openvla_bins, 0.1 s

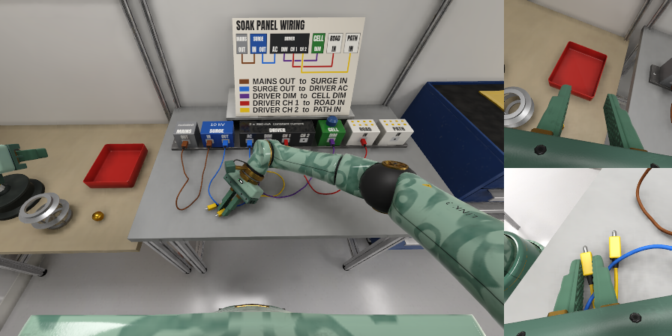R -82 123 597, -59 78 21, -63 -61 48, 12. L -489 -28 438, -14 -19 97, 98 -15 11, 40. Base. Head 0 52. Camera 563, 0 -62 -79

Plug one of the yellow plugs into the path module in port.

127 128 127 128 128 128 0 128 128 128 128 128 128 92 128 128 128 128 128
